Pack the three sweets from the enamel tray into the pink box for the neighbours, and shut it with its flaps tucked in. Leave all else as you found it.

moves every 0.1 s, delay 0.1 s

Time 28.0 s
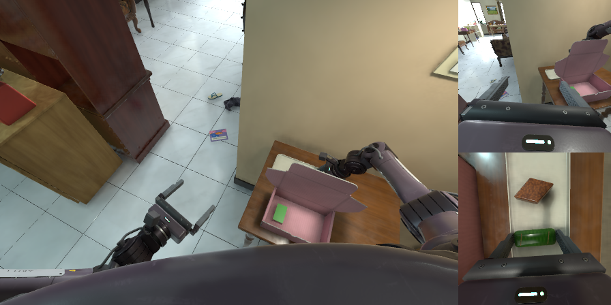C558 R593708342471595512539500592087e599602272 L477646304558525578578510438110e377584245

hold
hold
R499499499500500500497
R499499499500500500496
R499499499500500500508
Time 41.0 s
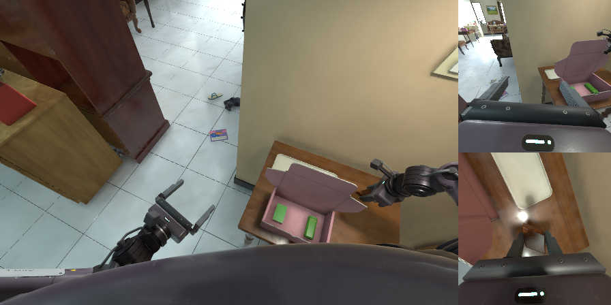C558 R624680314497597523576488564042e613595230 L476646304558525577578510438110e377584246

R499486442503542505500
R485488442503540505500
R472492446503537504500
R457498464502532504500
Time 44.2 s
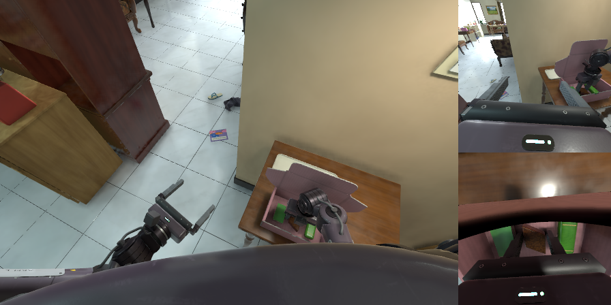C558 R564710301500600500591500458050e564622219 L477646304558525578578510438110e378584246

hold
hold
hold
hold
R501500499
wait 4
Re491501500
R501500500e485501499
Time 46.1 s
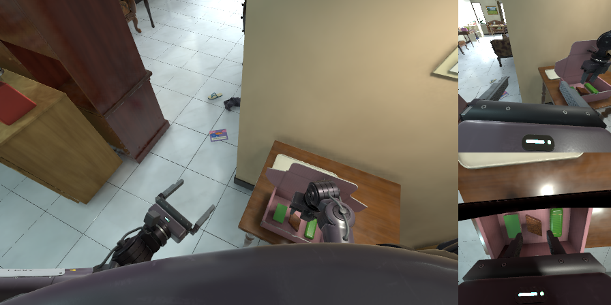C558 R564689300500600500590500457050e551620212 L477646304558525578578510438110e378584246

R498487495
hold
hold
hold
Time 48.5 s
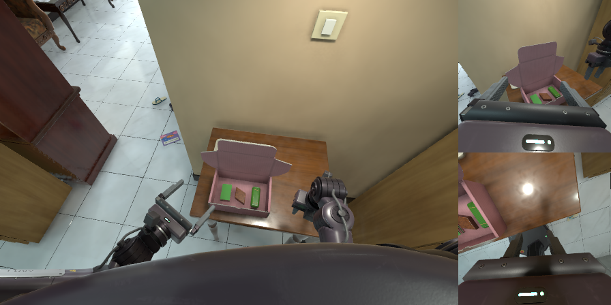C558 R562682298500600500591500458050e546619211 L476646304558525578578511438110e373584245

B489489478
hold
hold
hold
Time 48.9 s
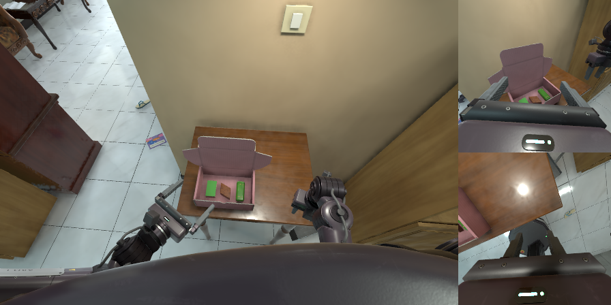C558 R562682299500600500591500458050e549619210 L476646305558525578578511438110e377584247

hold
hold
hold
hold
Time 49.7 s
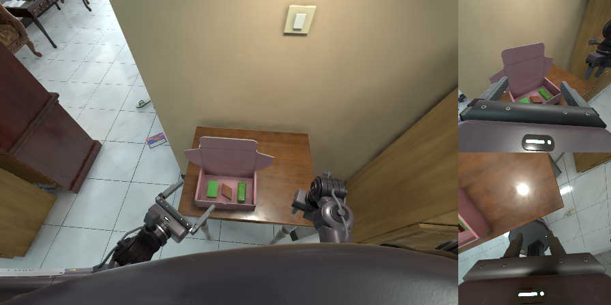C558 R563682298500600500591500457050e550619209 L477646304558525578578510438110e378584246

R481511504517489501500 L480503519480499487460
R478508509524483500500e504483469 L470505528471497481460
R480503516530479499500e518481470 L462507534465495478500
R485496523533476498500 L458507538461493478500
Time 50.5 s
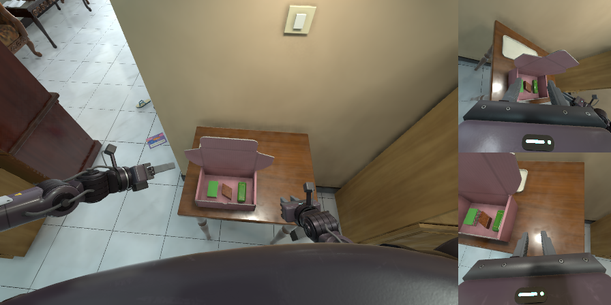C558 R551681315486574566598500520026e562609194 L448651332567554551568428487047e371566245

R496479537520464486500 L469507533458483489500e511498535
R495480538510461487500 L480508529458482491500e517500542
R495482536501461488500 L491508526459481494500e523503545
R498485530493465491500 L503508520461480496500e526504545
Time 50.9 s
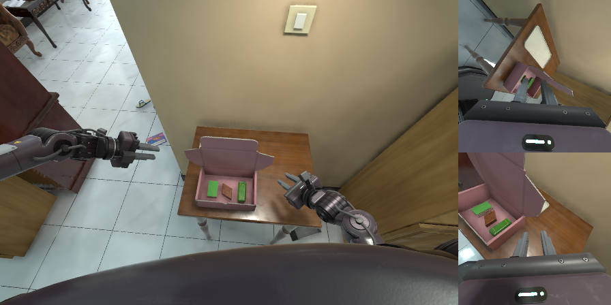C558 R549672331461563567570473566026e584612207 L437655346567569529551430550026e376565259

R499488523488469494500 L512508515464480498500
R500489518485473498500 L520508510466481501500
R499489515484477500500 L527508507468481502500
R499489512485480502500 L529507505471482503500
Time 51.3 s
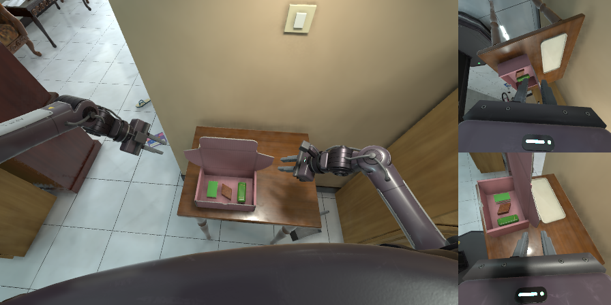C558 R547667341442575533532484593026e600610241 L443658352563578508528469591026e388567276

R499490509488483503500e496481564 L528506502475485504500
R499492506491488503500e496481548 L523504501482489504500
R500495502495494501500e497489527 L512501499492494502500
hold
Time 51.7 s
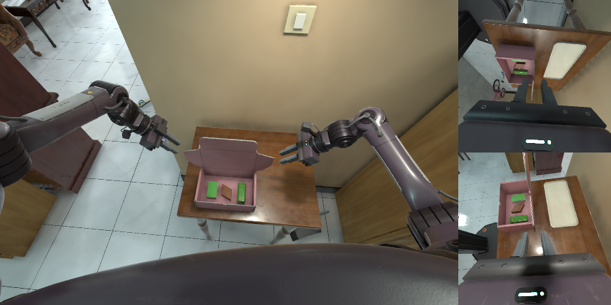C558 R547664345435575507511501599026e600603266 L453661354558581494509502600026e404569288

hold
hold
hold
hold
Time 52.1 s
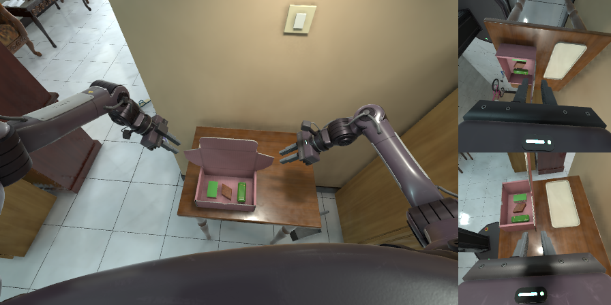C558 R547663345435576506511502599026e601603269 L453661354558581494508501600026e405570289

R499500501
hold
hold
hold
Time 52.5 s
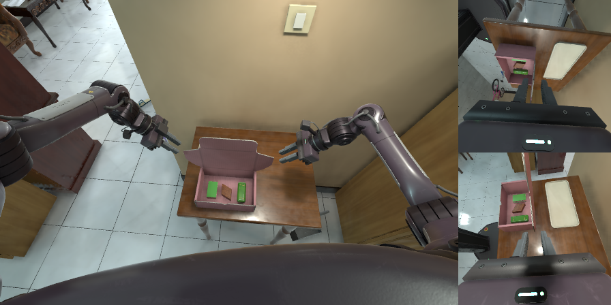C558 R547664345435576506511502599026e600603268 L453661354558581494508501600026e405570289

R486512500500502500500e496501505 L510513498
R475524502500502500474e490504507 L519527498499500500474
R476525502 L520528497499500500500
R483519501500501500500 L514520499
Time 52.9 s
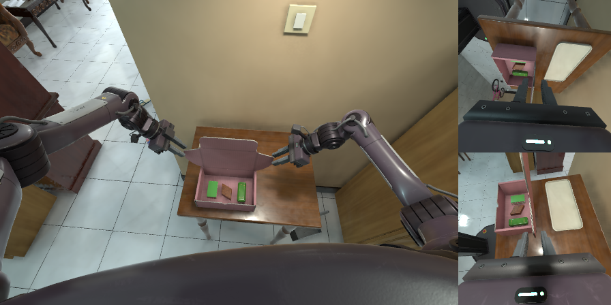C558 R540670346435575507512502599026e599603270 L459668354559581493508502600026e410573291

R490510499 L507510497
hold
hold
L500499497
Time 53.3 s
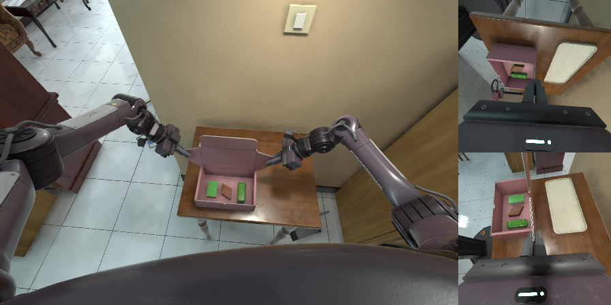C558 R537675346435575507513502599002e596605270 L462672354558581494508502600002e413576291

hold
hold
hold
hold
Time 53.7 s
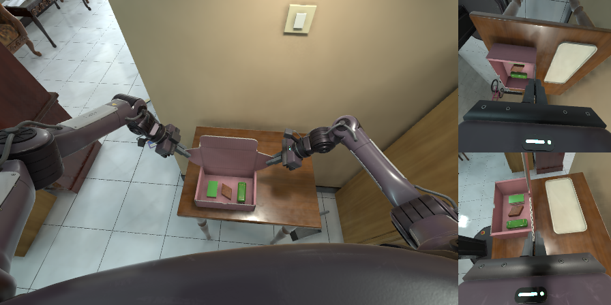C558 R537675346435575507513502599002e596605270 L462673353558581494508502600002e413576291

hold
hold
L499498497
R500497498 L499498496
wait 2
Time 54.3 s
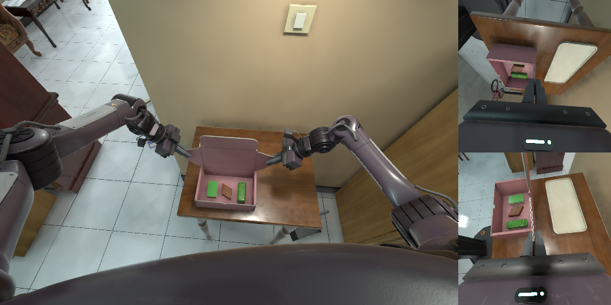C558 R537674346435575507513502599002e596605270 L462672353558581494508502600002e413576291

R499499497500501500500 L500499496500498500500
R498499494501509500500 L500500493500491500500
R497499491501518500500 L501500489501483500500
R494499487501526500500 L502499485501475500500
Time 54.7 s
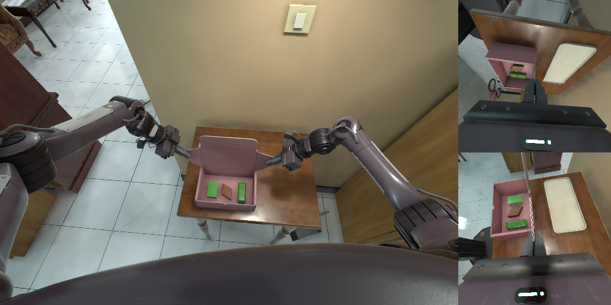C558 R536674345436576511518502598002e597606266 L461672352558581497502502600002e408577287

R491499484502533500500 L503499482502468499500
R489499483503536500500 L505499483503465498500
R488500485504536501500 L508500484504465497500e478514462
R487502487506534502500 L510502485506466497500
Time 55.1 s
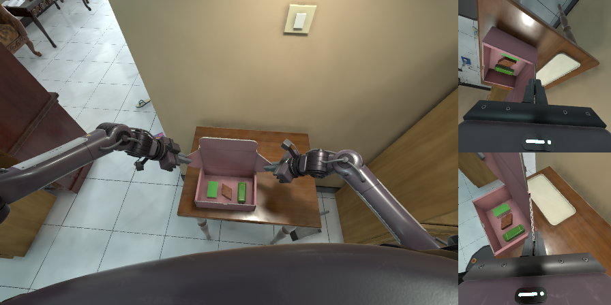C558 R535674341445575537555499584002e599611242 L462672347554581521464499593002e390584269

R487503488507533503500e460514446 L512503486507467496500
R486504488509532504500e440516447 L513504486509467494500
R485505488511531505500e435512457 L513505485511468493500
R485507487513529506500 L513507484513470492500e518535476
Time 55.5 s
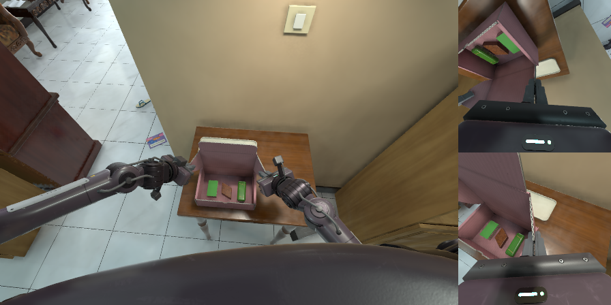C558 R530676336476568569592494538002e582617218 L466673341534575557418494557002e386591257

R487508488514526506500 L513509486514473491500e529544473
R489511489516523506500 L512512487516476490500e538544476
R490513490520520507500 L510514487519479490500
R493514491522513504500 L506516487522486492500
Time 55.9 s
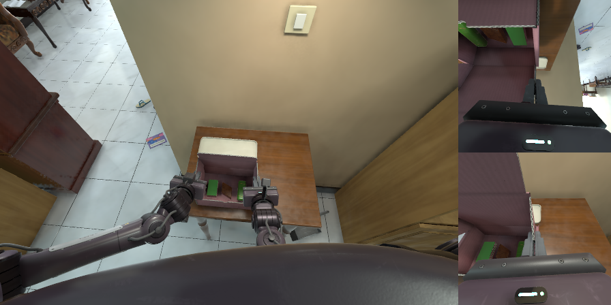C558 R525679331504550587600498497002e559619210 L471677336512558581401498516002e398608247

R496515491524504500500 L502517488525494496500
R500513491521498497500 L499515490522502500500
R502510493515494495500 L498511492517506504500
R502505496508495495500 L498506496510505504500
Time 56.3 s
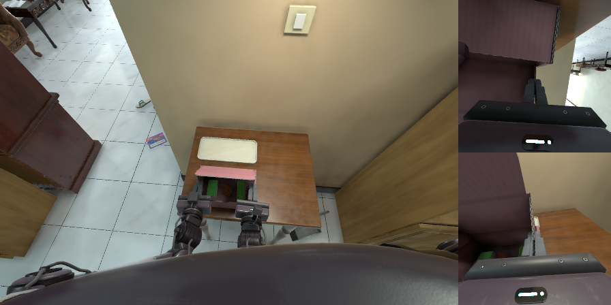C558 R523685328513521597599503486002e548621214 L472684331506531595400504505002e414619242

R501502498 L500502498504502502500
R500499499500499500500 L501500499502501501500
R500499499
hold
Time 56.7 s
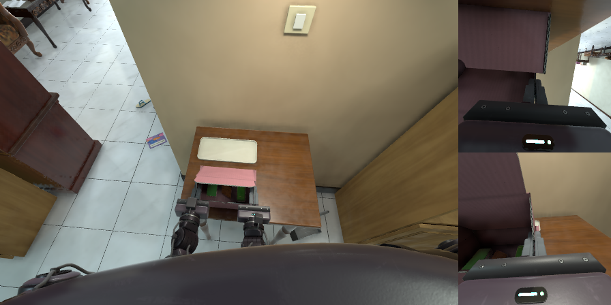C558 R524687327508510599600498492002e549622217 L471686330510520597401499511002e416620241

L501499499501500500513
hold
hold
hold
hold
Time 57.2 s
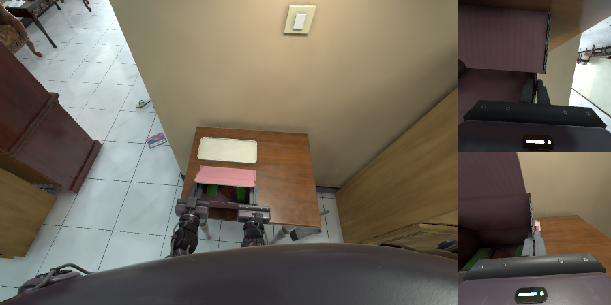C558 R523687327508511599600499492002e549622216 L471686330511520597401499511015e416620241

L500497490
L498495476500500500540
L494489471499502502540e478492492
L491482478498506506531
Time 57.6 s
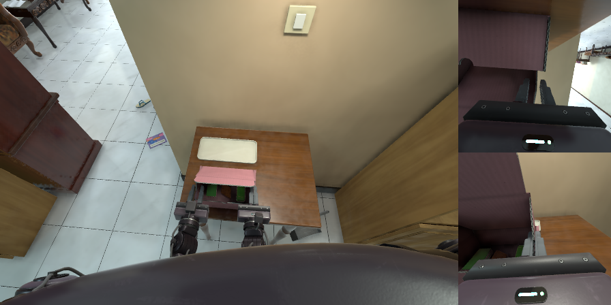C558 R523687327508511599600498493002e549622216 L470685325511519598401499511029e415620238

L484474494495512511500
L478464511492519517500
L474457520490523521500
L475455521489524523500
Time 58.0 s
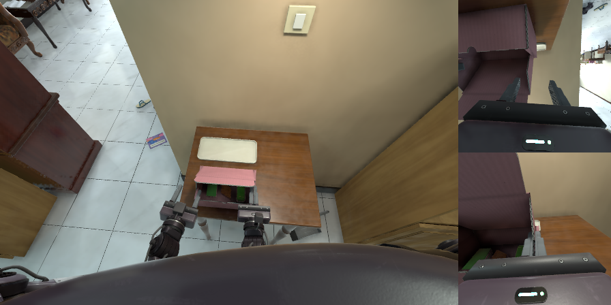C558 R523687327508511599600498493002e549622217 L464674322523529593406484529060e393606241

R501499499501500500500 L482458518489525523500
L494463515489524523500
L503469513488524523500
L519477510487524523500e500477530
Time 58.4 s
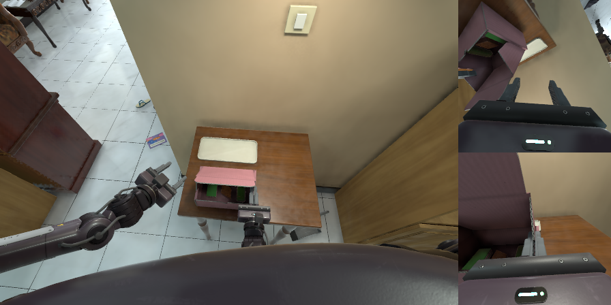C558 R524687327508511599600498493002e550622216 L457657330539554574432463563060e375578243

L535485508486524524500
L549492505486523523500
L558498502488521521500
L561502500489519519500e561502575
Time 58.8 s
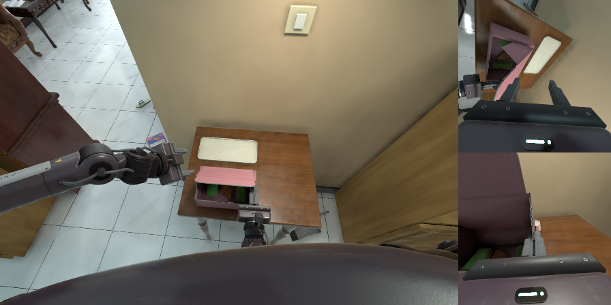C558 R524687327508511599600498493002e550622216 L467650334539577551468460586060e381573263

L559503498490517517500e568497566
L546505494492513513500
L528508489495508508500
L512513483497504504500
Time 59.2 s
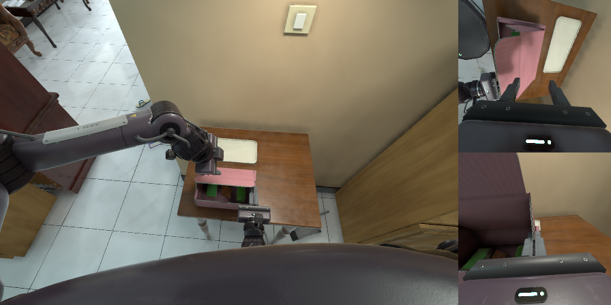C558 R523687326508511599600498492002e549622215 L493652332526593526505472596060e406574288

L501519478
L498525480500500500500
L498530486500500500480
L499533496
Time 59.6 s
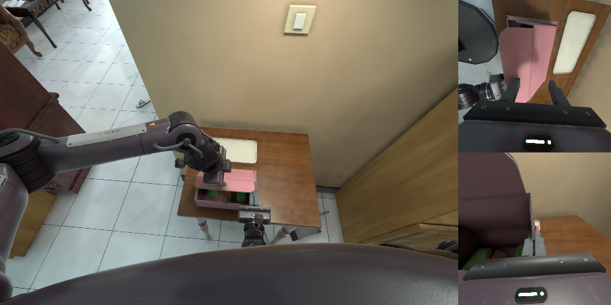C558 R524688326508510599600498492002e549622216 L496659325523595523509474596059e410578289

L501533506
L501529511
L501522515
L500516511e508503503
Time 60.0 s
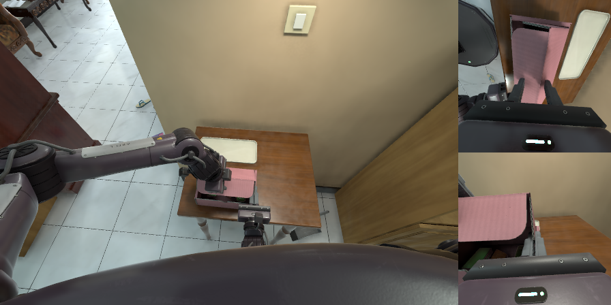C558 R524688327509511599600498492002e549622216 L496672326523595522509475596040e412583288

L499509505
hold
hold
hold
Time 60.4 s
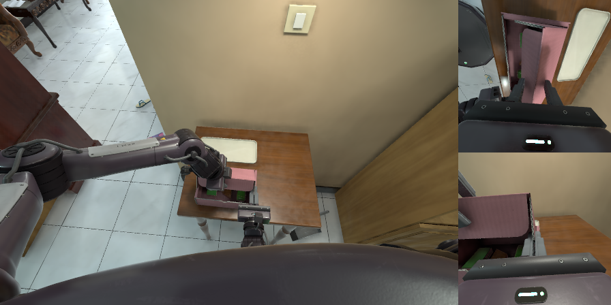C558 R524687327509511599600498491002e549622216 L496675329523595523509475596041e414583289

R499498498501499501511
hold
hold
hold
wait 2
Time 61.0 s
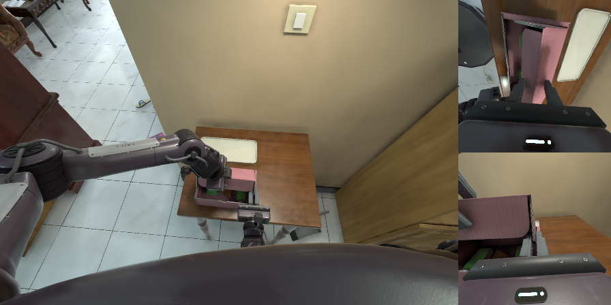C558 R523687327509511599600498491013e549622216 L496675329523595523509475596041e414583289

L499502500
R499499488
R498497469
R504494461 L499504499503500500500
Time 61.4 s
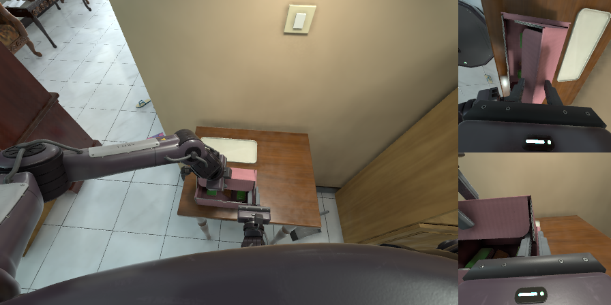C558 R523687325508511599600499492013e549621215 L496675329523595523509475596041e414583289

R515491466501500500540 L499506496507500500500
R531489478501500500540 L499510494511500499500
R548485490500500500540 L499513493515500498500
R550485497500500500540 L499516492518499498500
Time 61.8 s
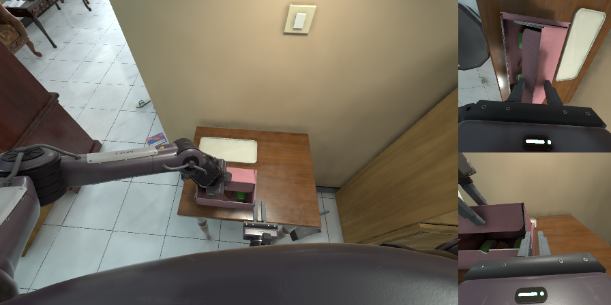C558 R530683311508510599600499492015e556616204 L496678328524592531509466593041e412585287

R540487500500500500540 L499517492519499499500
R524492500 L499516493517500499500
R510496499 L499514494516500498513e510504503
L498510495506500499500
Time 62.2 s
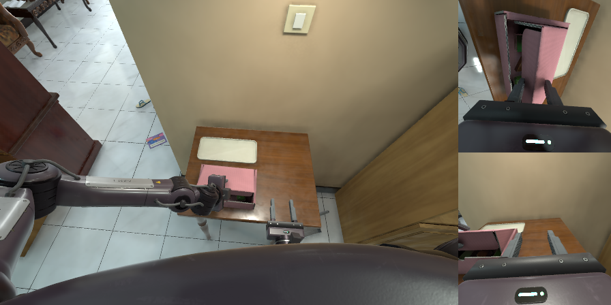C558 R546678311508511599600499492053e568612199 L496684326525581552508444583041e409589284

L498503495492500501523
L498500495483500501500
L499499495481500501509
L498501492483499502500
